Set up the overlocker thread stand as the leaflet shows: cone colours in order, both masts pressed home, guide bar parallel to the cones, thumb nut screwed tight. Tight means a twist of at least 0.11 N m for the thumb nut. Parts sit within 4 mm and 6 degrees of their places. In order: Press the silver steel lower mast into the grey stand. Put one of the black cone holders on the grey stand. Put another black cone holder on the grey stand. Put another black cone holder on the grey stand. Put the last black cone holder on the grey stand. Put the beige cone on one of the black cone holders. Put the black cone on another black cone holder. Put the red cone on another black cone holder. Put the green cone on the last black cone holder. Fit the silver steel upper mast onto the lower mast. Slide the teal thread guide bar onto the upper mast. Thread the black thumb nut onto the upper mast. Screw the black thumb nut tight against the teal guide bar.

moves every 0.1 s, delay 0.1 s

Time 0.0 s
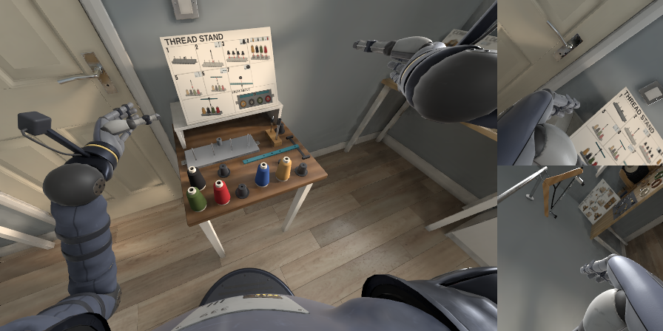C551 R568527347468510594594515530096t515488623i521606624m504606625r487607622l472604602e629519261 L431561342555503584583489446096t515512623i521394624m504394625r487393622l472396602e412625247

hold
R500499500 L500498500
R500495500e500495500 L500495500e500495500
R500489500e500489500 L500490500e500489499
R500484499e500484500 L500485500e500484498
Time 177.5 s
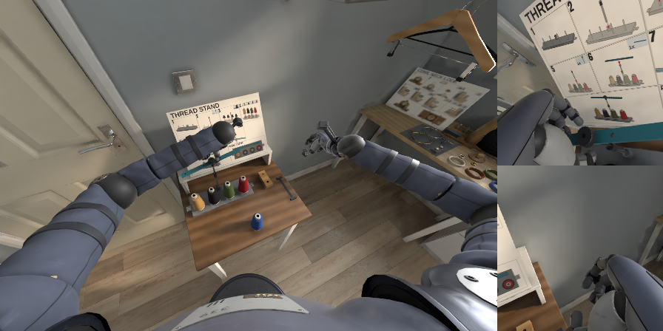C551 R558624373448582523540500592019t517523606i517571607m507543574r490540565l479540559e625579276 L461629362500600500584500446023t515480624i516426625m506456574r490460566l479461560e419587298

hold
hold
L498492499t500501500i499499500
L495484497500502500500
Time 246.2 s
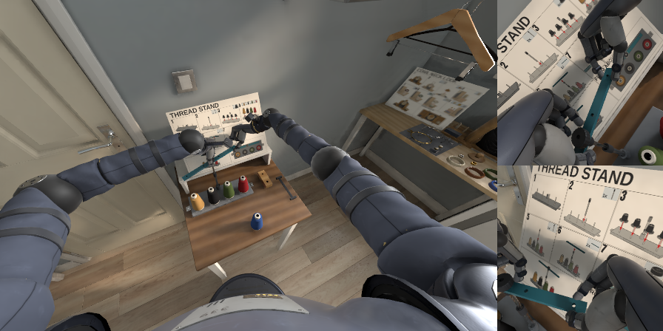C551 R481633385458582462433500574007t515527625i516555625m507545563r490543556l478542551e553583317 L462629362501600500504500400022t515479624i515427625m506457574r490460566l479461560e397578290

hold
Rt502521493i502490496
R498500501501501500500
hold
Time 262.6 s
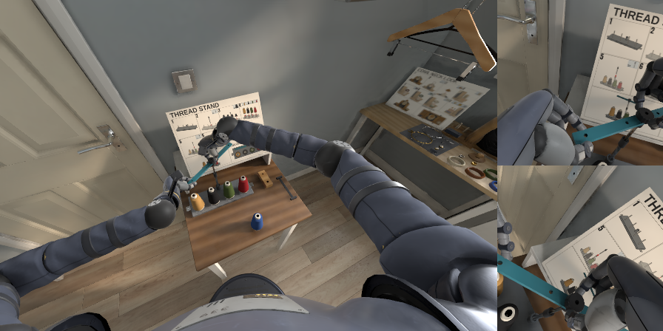C551 R461629362500600500417500556012t517527624i515564626m507545562r490542556l478542551e555579317 L445633336542570558581500441005t515468624i516440626m507455562r490458556l478458551e379596250

L503499499
Rt498518494r500501499
R501500498499497500500
R501500498499491500500 L501500500500502500500t501485495i504520492r500499500
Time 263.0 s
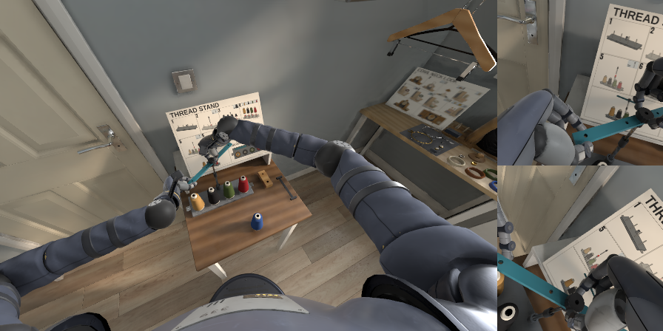C551 R461629362500600500416500555012t516527624i515564626m507545562r490542556l478542551e555579317 L445633336542570558581500441005t515468624i516440626m507455562r490458556l478458551e379596250

R501500499500487500500 L499500501500503500500
R501500499500487500500 L496499502500505500500
R501499499500490500500 L494499504500507500500
L492499507500509500500e489482497
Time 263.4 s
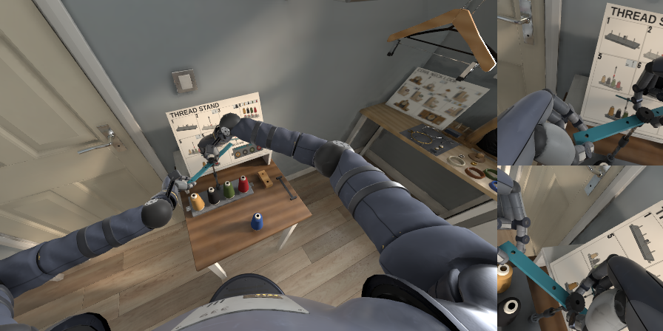C551 R461629362500600500408500540012t514528624i515564626m507545562r490543556l478542551e555579318 L444633337545570555578500437006t516469624i518441625m507455562r490457556l478458551e377595249

L490499509500510500500
L489500509500511500500
L490499510500511500500t500482494i501517493
Rt502517495 L490499511500511500500
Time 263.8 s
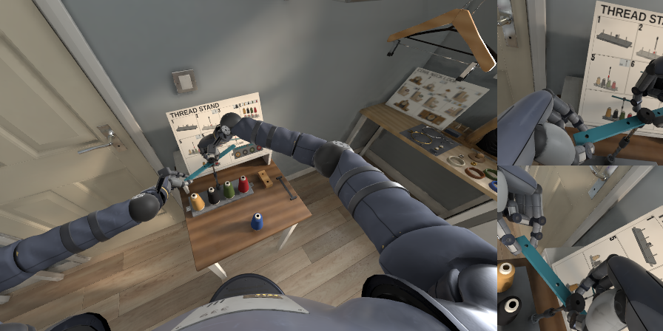C551 R461629362500600500407500537012t513528624i515564626m507545562r490543556l478542551e555579318 L440634340552571548568500427006t516470624i518442625m507455562r490457556l478458551e373588247

L490499511500511500500
L491500510500511500500
L493500510500509500500
L494499509500508500500
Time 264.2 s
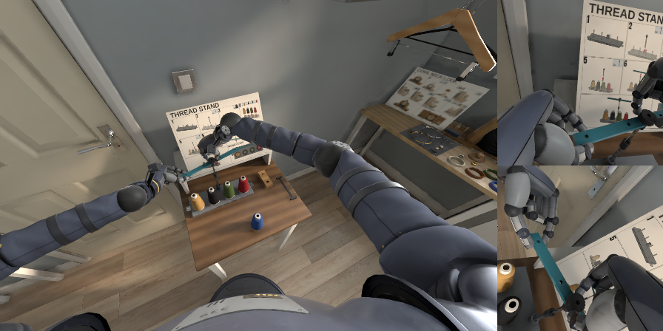C551 R461629362500600500407500537012t513528624i515564626m507545562r490543556l478542551e554579317 L436633345559570539555500417006t516469624i517442625m507455562r490457556l478458551e370582246

Rt503517495 L495499508500507500500
L496500506500506500500
L497499504501504500500
hold
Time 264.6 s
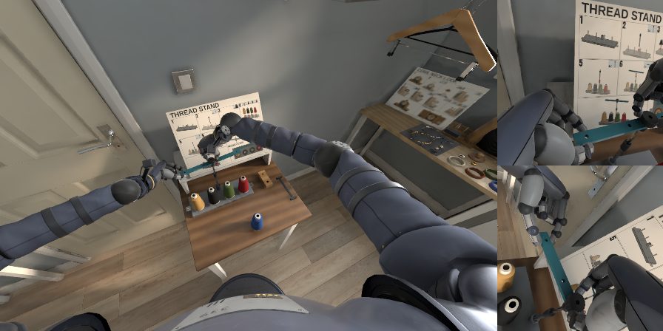C551 R461629362500600500407500537012t514528624i515564626m507545562r490543556l478542551e554579317 L434633348563570533547500412006t515469624i517442625m507455562r490457556l478458551e369579248

hold
hold
Rt504517495
hold
L501499499
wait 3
R501500499500509500500t504522493i504477491
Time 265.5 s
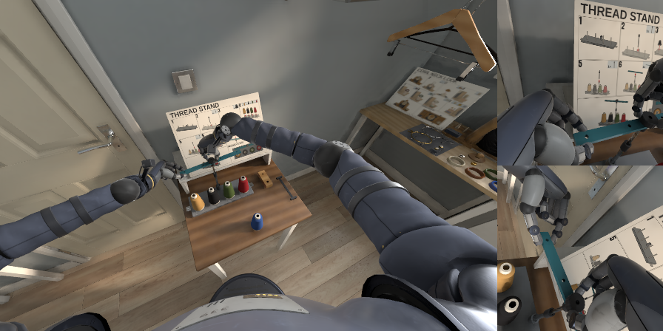C551 R461629362500600500407500537012t514528624i515564626m507545562r490543556l478542551e554579317 L434633348563570533547500412006t515469624i517442625m507455562r490457556l478458551e369579248

R501500499500519500500i504476491
R501499499500527499500t505523493e502497501
R501499499500531499500
R501500499500533500500t507523493
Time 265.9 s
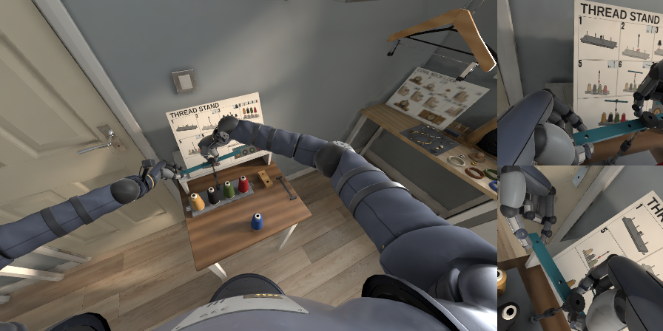C551 R461629362500600499418500557011t513528624i517564626m507545562r490543556l478542551e555579318 L434633348563570533547500412006t515469624i517442625m507455562r490457556l478458551e369579248

R501500499500534500500 Lt502482494
R501499499500535499500
R501499499501533499500t509522492e480501498
R501499499501521500500
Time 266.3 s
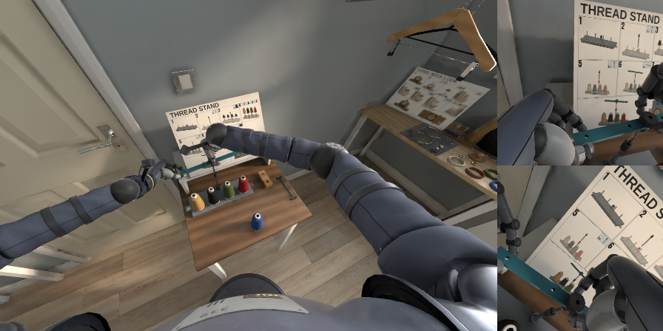C551 R461629362500600499454501589011t511529624i517564626m507545562r490543556l478542551e550580317 L434633348563570533547500412006t515469624i517442625m507455562r490457556l478458551e369579248

R501499499
Rt512523492
hold
R501499499500503500500
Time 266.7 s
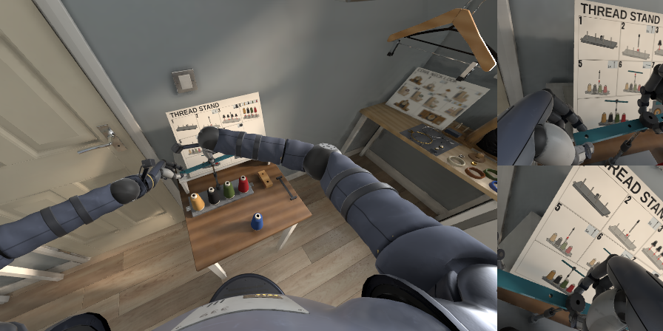C551 R461629362500600500470500595011t511529623i517564626m507545562r490543556l478542551e547581316 L434633348563570533547500412006t516469624i517442625m507455562r490457556l478458551e369579248

R500499499500509500500
R500499499500516499500
R501499499500521499500t513523492
R501499499500521500500e482495499
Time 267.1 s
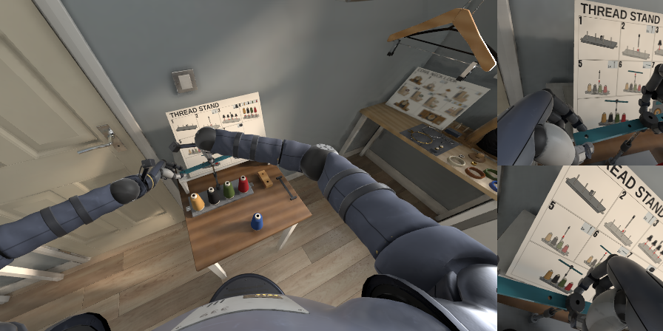C551 R461629362500600499480501598011t512529624i518564626m507545562r490543556l478542551e545581316 L434633348563570533547500412006t516469624i517442625m507455562r490457556l478458551e369579248

R501499499500514500500
hold
hold
R501499499500506500500t514523492e494493501 L500499501500501500500
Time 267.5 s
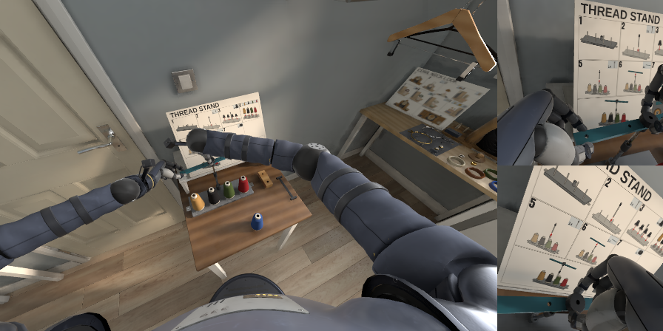C551 R461629362500600499499501600011t512528624i518564626m507545562r490543556l478542551e540580316 L434633348563570533547500412006t516469624i517442625m507455562r490457556l478458551e369579248

R500499499500511500500e490488502 L498499504500502500500
R500500499500513500500t515523492 L497499506500503500500
R501499499500513500500 L497499506500503500500
R501499499500513500500 L497498507500502501500
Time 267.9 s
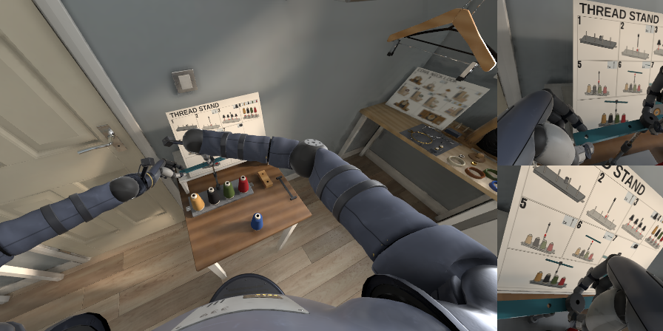C551 R461629362500600499510501600011t512528624i518564626m507545562r490543556l478542551e537577316 L433633349564570531544500410006t515469624i517442625m507455562r490457556l478458551e369578249

R501500499500511500500 L497498507500502501500
R500500498500507500500
Lt503480494i501514494
hold
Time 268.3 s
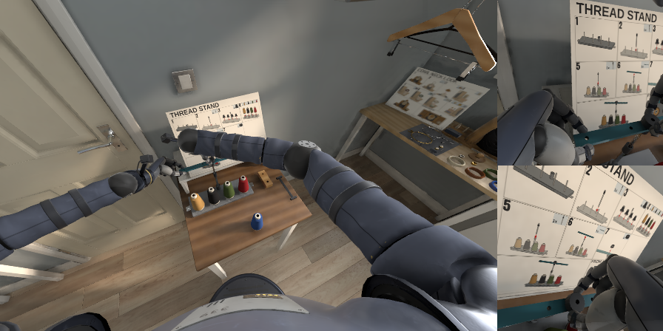C551 R461629362500600500523500597011t513529624i518564626m507545562r490543556l478542551e534577315 L433633351564571529541500409007t515471624i517444624m507455562r490457556l478458551e369576251

hold
R501500499500508500500 L499499501
R500500499500513500500 L499499500
R500500499500516499500e482495495 L500499498
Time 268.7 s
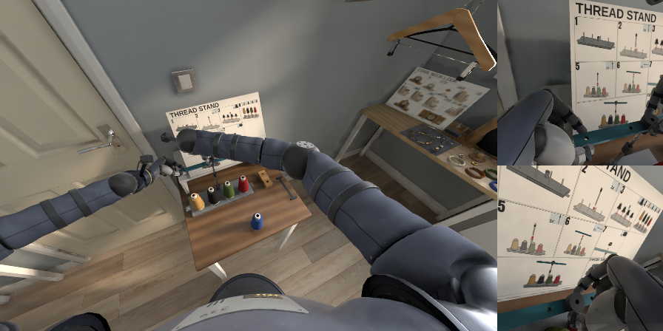C551 R461629362500600500529500596011t513528624i518564626m507545562r490543556l478542551e533577315 L433633351564571529541500409007t515472624i516444624m507455562r490457556l478458551e369576251

R500500499500516499500
R499499499500515500500e483490497 L500499500
R499499499500513500500
R500499499500508500500
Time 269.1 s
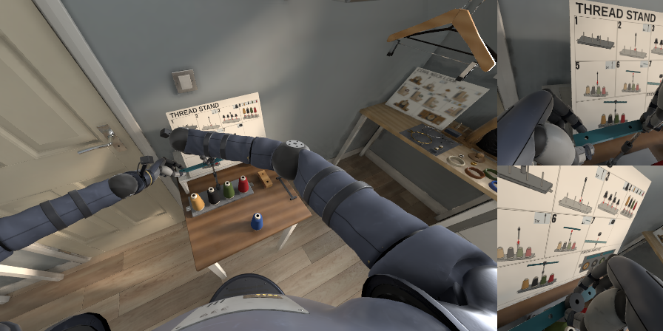C551 R461629362500600500547500588012t518528624i518565626m507545562r490543556l478542551e526575313 L433633350564571529541500409007t515471624i516443624m507455562r490457556l478458551e369577250

R501499499500504500500
hold
Rt504520493i502475490
R500500499500500500500t500518494 L499499500
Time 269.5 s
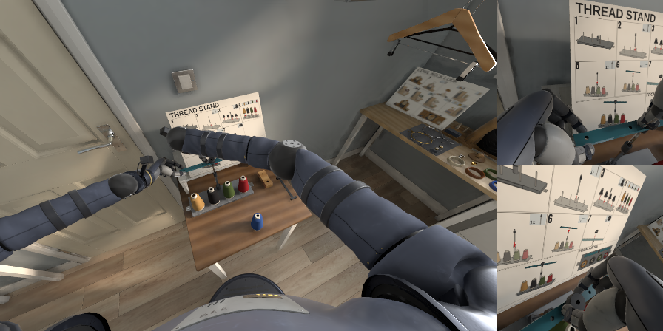C551 R461629362500600500551500586009t524531623i518565626m507545562r490543556l478542551e524574312 L433633350564571529541500409007t516471624i516444624m507455562r490457556l478458551e369577250

hold
hold
Rt498518494i500474490
hold
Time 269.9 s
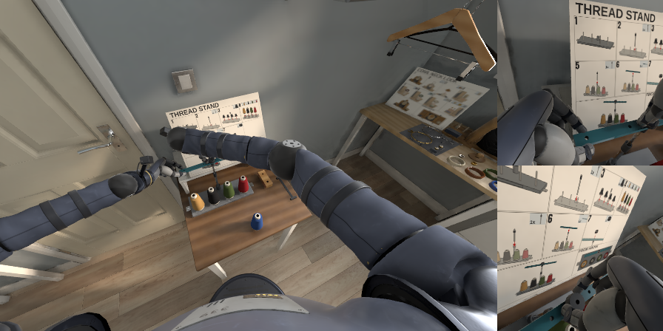C551 R461629362500600500550500586009t525531623i519564626m507545562r490543556l478542551e524574313 L433633350564571529541500409007t516471624i516444624m507455562r490457556l478458551e369577250

Ri502476490
hold
R502500499
Rt498519494
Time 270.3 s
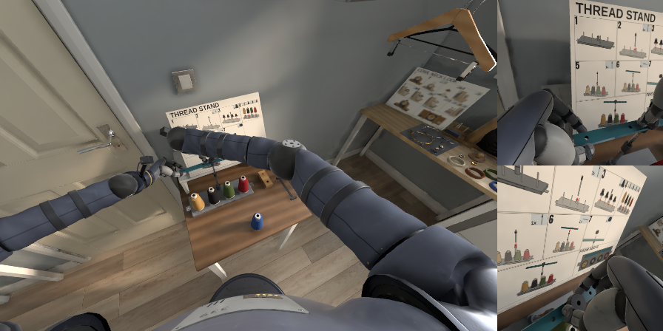C551 R461629362500600500550500586009t523531623i516564626m507545562r490543556l478542551e524574312 L433633350564571529541500409007t516471624i516444624m507455562r490457556l478458551e369577250

hold
hold
R501500498500499500500t498513496i502484495 L500499499
R501499498500497500500t500503499i500496499 L500499498
R502499498500491500500t500499500i500501500 L500499498
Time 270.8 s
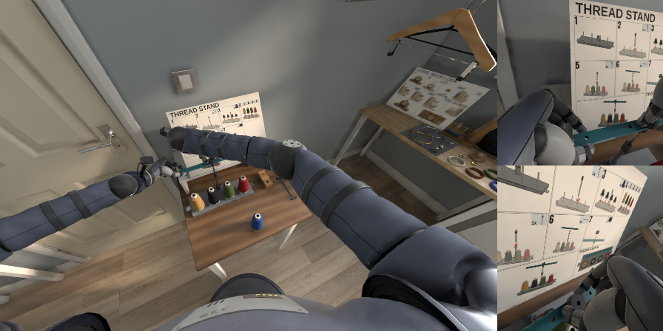C551 R461629362500600500549500587009t523530624i516564626m507545562r490543556l478542551e524574312 L433633350564571529541500409007t516471624i516443624m507455562r490457556l478458551e369577250

R502500498500484500500t500497500i500502500 Lt502479494
R502500499500474500500t499496500i500502499 L500499499
R501500500500466500500t498494500i500504499m500500501r500500501l500500501
R501499500500463501500t496494500i500505499m500499505r500499504e537496511
